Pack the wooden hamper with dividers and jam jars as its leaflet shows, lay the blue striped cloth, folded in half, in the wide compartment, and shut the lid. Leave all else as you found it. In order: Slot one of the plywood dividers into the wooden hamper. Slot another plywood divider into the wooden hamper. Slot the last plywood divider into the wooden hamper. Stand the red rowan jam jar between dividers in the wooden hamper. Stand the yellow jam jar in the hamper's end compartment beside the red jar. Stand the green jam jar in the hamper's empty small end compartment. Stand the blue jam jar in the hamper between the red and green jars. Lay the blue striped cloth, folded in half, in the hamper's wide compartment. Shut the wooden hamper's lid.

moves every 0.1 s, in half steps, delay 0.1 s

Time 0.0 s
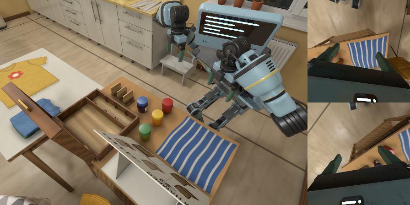C548 R531633456501600500544500410110e516611524 L575636386500600500545500411110e619618336

hold
R502496501e494506493 L500494500
R502482501e486512483 L502482501e506482502
R502468501e491494485 L502468501e509466504
R502456501e502470494 L502456501499500502500e508456506
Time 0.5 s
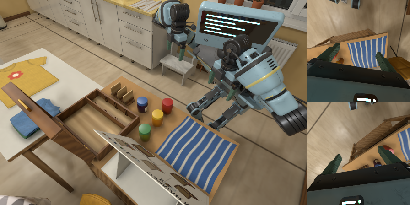C548 R531630456501600500544499410110e514612522 L575633386500600500545500411110e620617336

R502446501499500502500e510454498 L502448501e505452509
R500448500e511454500 L502448501e503454508
R500456500e508458501 L500456500e504458506
R500460500e508458501 L498458499e507458505
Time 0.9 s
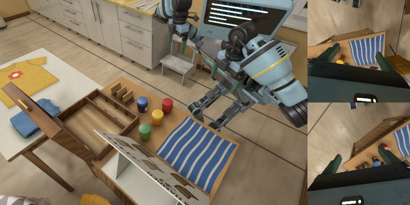C548 R532620456500600499544499410110e516604521 L575622387499600500545500411110e621607338

R500460500e508458501 L498460499e507458505
R500462500e508460501 L500462500e505460504
R498462499e506460501 L500464500e505462504
R498462499e508458501 L498462499e505460504
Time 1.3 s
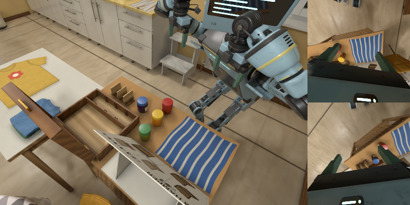C548 R532611456500600499544499410110e518595522 L575614387499600500545500411110e622598339

R498462499e508458501 L498460499e504458506
R498468499e504464502 L498466499e503462503
R498480499501500498500e501472503 L498480499501500498500e504472500
hold
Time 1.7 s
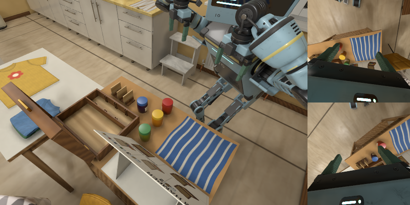C548 R532603456500600499544499410110e519586522 L575606386499600500545500411110e623589340

R498500499
L500500500
hold
hold
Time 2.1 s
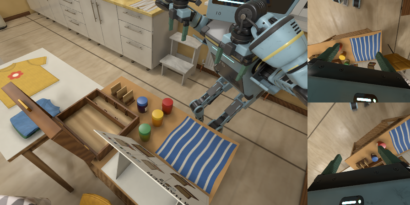C548 R531603456501600500544499410110e519585522 L575606386500600500545500411110e624588340

B502499502
R500500500 B508496512
B518491528
B529487544
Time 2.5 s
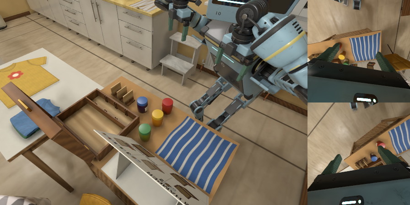C548 R530603454500600500546500411110e517585521 L575606385500600500547500412110e624588340

B539483556
B546480565
B549479570
B549480571
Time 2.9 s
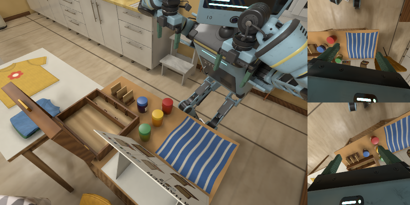C548 R516603434501600500561499420110e495585501 L572606374500600500562500421110e629588338

B546481568
B541482560
B533485549
B524489535
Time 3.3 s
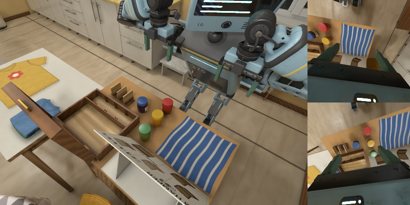C548 R505603409501600500575500434110e471585469 L572606361500600500576500434110e635588337

B513494519
hold
hold
hold
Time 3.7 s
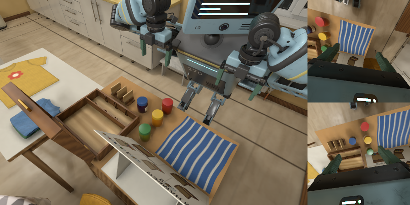C548 R504603403501600500578500437110e464585458 L572606358500600500579500438110e637588337

hold
hold
hold
hold
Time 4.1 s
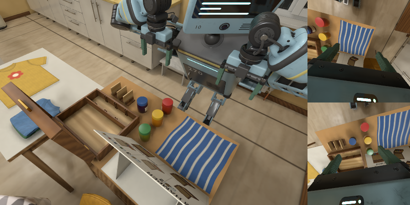C548 R504603403501600500578499437110e464585458 L573606358500600500579500438110e637588337

R485516509500500500460
R468534519500500500460
R448554530500500500460e464528554
R438564538500502500460e460530572
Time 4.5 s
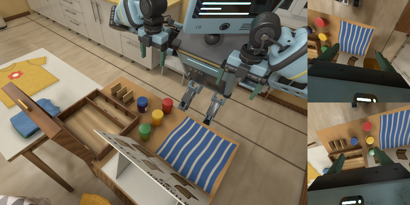C548 R499608406501600500578500437080e462588461 L573606358500600500579500438110e637588337

R432570542500502500460e459542574
R432572542500500500471e464550569
R432574540e469552567
R432574542
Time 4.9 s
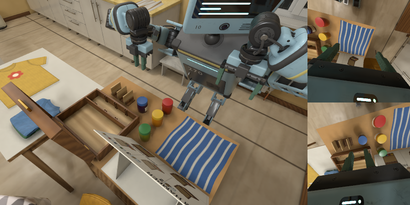C548 R485623414501600500577499437030e453596476 L573606358500600500579500438110e637588337

R432572542500502500500
R430572542
R431572540
R432574542
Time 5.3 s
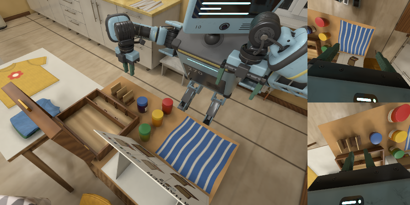C548 R470639423501600500577499436030e448608491 L573606358500600500579500438110e637588337

R432572542501500503500e502534566
R432572542501502503500
R435570539
R438566537
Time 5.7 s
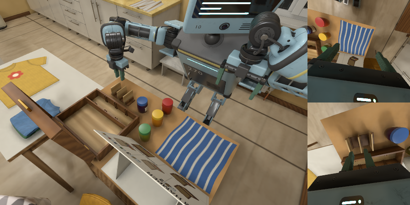C548 R456655432500600500576500435030e448616505 L573606358500600500579500438110e637588337

R451552529
R467536521
R484516511
R495504502
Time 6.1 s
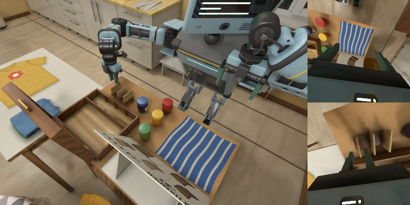C548 R446665437500600500576500435030e450622513 L573606358500600500579500438110e637588337

hold
hold
R501512498500502500500
R504528495
R503542497500502500500
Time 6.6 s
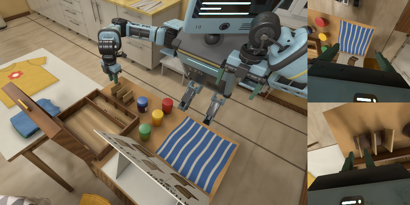C548 R446666437500600500576500435030e450622513 L573606358500600500579500438110e637588337

R500544500
R500536500
R500524500500500500470
R500514500
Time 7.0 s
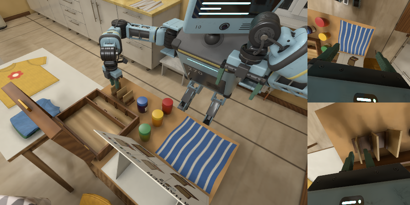C548 R447674437500600500575500434030e450624513 L573606358500600500579500438110e637588337

R500508500
hold
hold
hold
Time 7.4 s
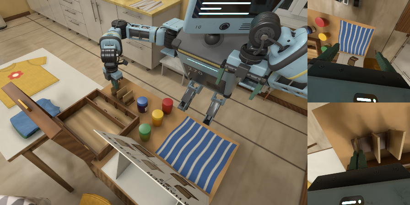C548 R447676437500600500575500434004e450625513 L573606358500600500579500438110e637588337

hold
R500478500
R497452497
R489428484e493476480
R478424466500498500500e489472460
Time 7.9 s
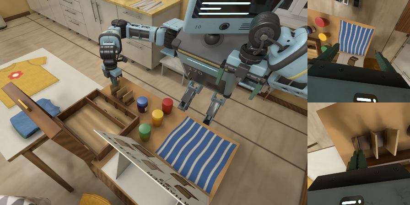C548 R446670436500600500575500434004e450624513 L573606358500600500579500438110e637588337

R460446441500496500500e487478434
R446478422500496500500e486486417
R442498416501496503500e489492410
R445504420501496503500e493492414
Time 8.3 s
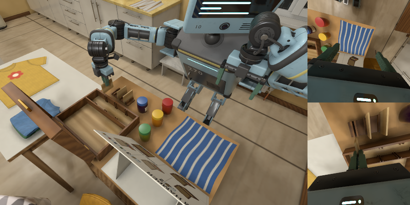C548 R437660423501600500577499436004e447619500 L573606358500600500579500438110e637588337

R457504438499496502500
R468502458
R483504479
hold
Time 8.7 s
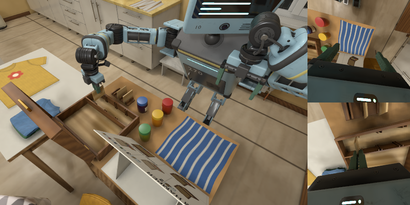C548 R429661411500600500578500437004e447618485 L573606358500600500579500438110e637588337

R500500500
hold
hold
R503504499
R504508500
